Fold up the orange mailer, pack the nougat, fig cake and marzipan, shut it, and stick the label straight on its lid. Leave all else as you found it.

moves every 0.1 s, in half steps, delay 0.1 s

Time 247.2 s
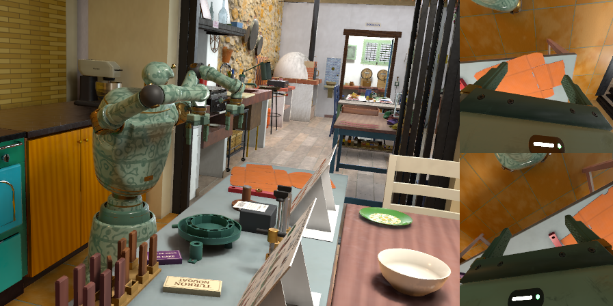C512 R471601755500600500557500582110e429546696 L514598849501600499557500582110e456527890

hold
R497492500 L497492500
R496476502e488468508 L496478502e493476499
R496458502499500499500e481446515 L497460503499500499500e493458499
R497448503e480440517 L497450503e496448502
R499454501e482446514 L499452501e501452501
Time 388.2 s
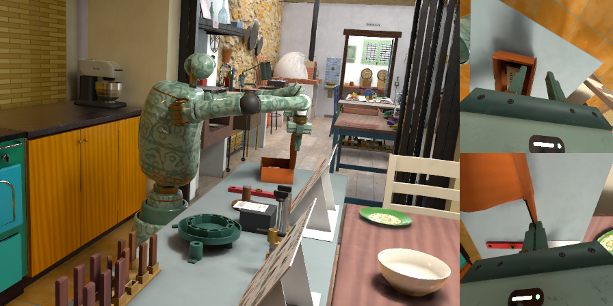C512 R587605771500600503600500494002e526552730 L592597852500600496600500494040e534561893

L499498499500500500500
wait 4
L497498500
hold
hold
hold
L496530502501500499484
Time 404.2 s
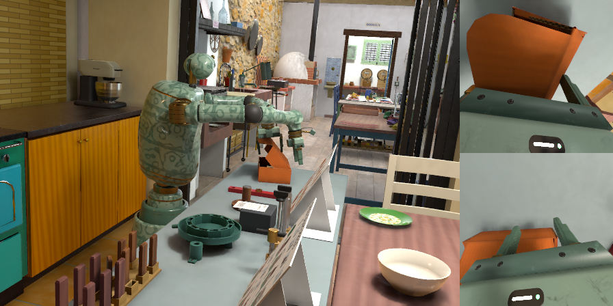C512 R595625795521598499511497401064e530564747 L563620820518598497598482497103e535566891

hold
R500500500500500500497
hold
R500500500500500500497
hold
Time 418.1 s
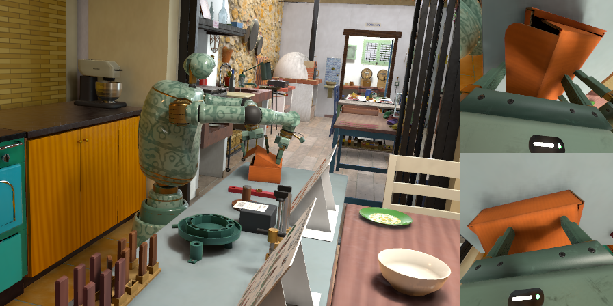C512 R570627807479598503488501401094e530566754 L547625821524596483596474487110e531571903

R493508502 L514510499500500506500
hold
hold
hold
hold
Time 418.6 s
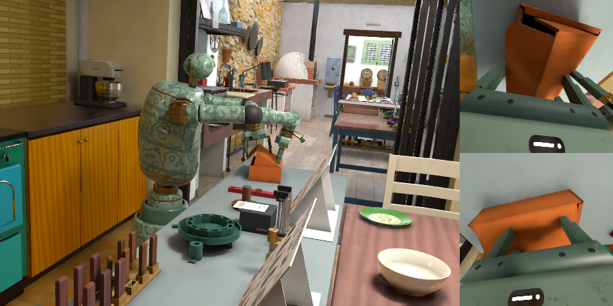C512 R570627807479598503488501401094e530566754 L549625821524596483596473487110e531572903

R493506502 L515504498498500493496
R493504502 L529504494496502480500
R493504502 L535502494495502473500
R493502502 L528498496496500472496
R493504502 L521500498498498479500
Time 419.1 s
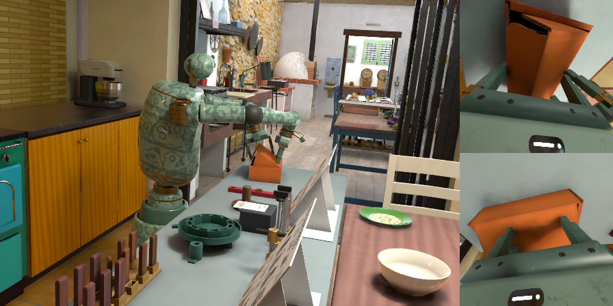C512 R570627807479598503488501401094e530565754 L553625820539590481590458487104e530574903

L518502498499500489496
hold
L514504499498500493496
hold
L511504499498498493496
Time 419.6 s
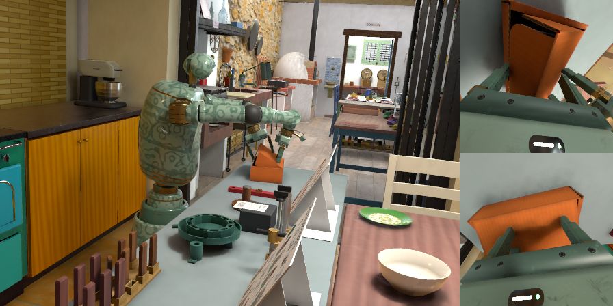C512 R570626806479598503487501401094e530565754 L554625820541589480589457487098e530575903

hold
L511502499500500494496
hold
L513500498498500493496
hold
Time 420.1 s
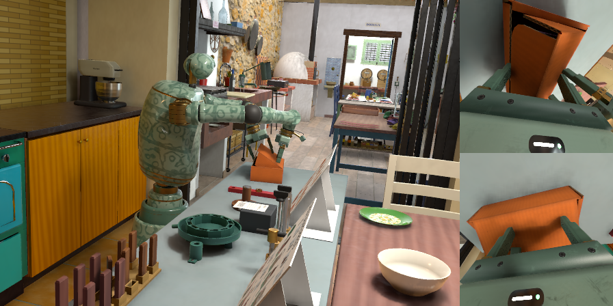C512 R571626806480598503487501401094e530565754 L554626820540589481589457487090e530575903

L513498498498500493496
hold
hold
L511500499498498493496
L511500499500498494500
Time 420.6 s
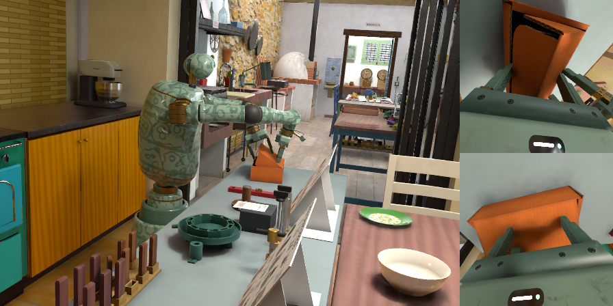C512 R571626806480598503487501401094e530565754 L554626820541589480589456487088e530575903

L510496498500500503496
L508492497501502511500
L508500497502502515496
L513498495502500515500
L511500497501500511500
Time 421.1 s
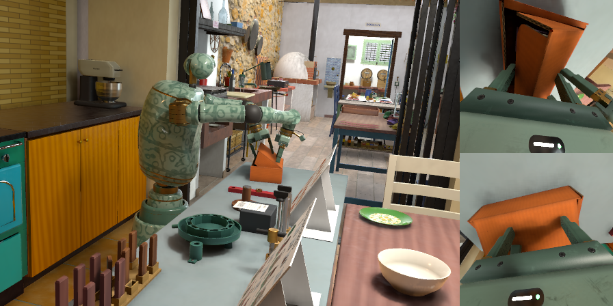C512 R570626807478598504488501401094e530565754 L556626820532593482593465486080e531574902

hold
hold
L500496500500500500500
L500496500500500500497
hold
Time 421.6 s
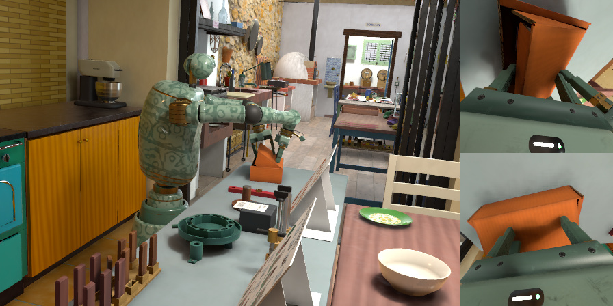C512 R570626807478598504488501401094e530565754 L557626819530594481593467486077e531574901

R500500500500500500500 L500500500
hold
hold
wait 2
R497502500 L499498501
R497506500497498500500 L499496501
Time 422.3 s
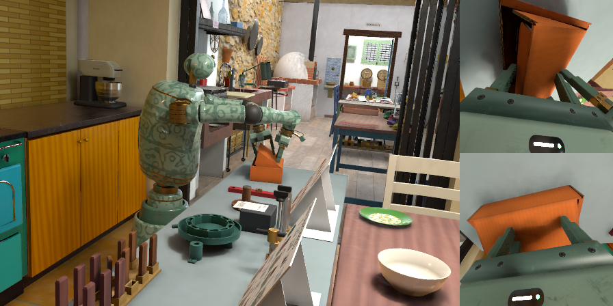C512 R570626807478598504488501401094e530565754 L557626819530594481593467486078e531573902

R496508499 L500494500500500497500
R496512499 L500494500
L500494500
R496512499496498502500
hold
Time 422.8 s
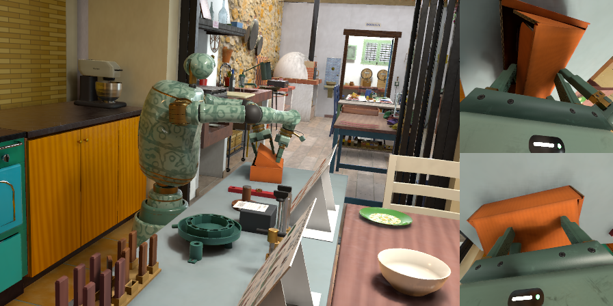C512 R570626807478597503489501401094e530565754 L556625819531593481593466486078e531573902

hold
hold
R523484481495502490500 L494506503516494509500
R545462460493502480496 L487512505529490518500
R543466441495492473500 L486512501527492524500
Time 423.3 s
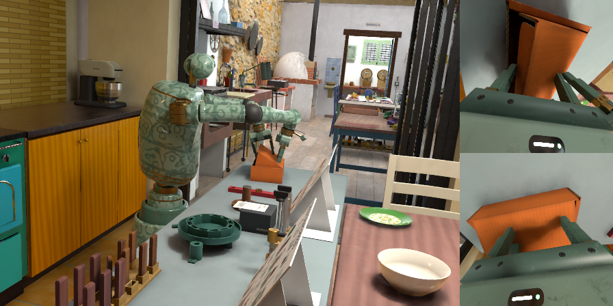C512 R576622802487599501488500401090e530562752 L555626820524597494596475487078e533569896

R524486432494480468496 L484514499514498529500
R514498431493472466500 L478514504507500536500
R512500430494470468496 L472512504506500541522
R512500430494470468500 L476516503504500534500
R510498436494474471496 L487520502503500524500
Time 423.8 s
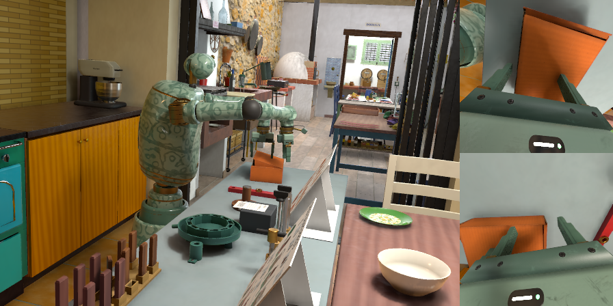C512 R579622785514599497510495401082e527558730 L551628821499600500599501486100e535568891

R505498462495484482500 L492522500501500517500
R501498487498494493496 L493522502502500513500
hold
R499500499500500500496 L496514502
hold
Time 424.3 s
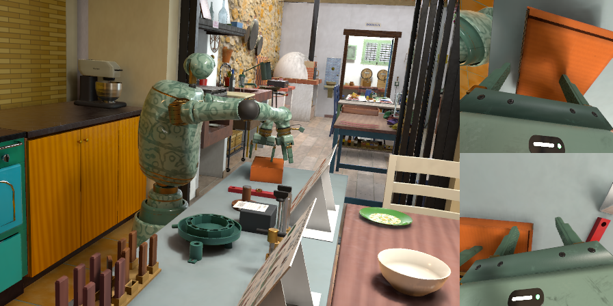C512 R580621780523597497517493402070e525557724 L551630820493600501599507486100e535570889

R500500500500500500496 L496512502502500507500
hold
R501500501500500503496
hold
R500500500500500500496
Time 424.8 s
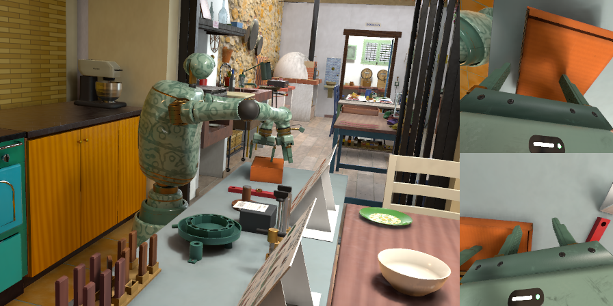C512 R580621780522597497517493402062e525557724 L551630820492600501599508486100e535570889

R500500500
R500500500500500500496
hold
R500500500500500500496
hold
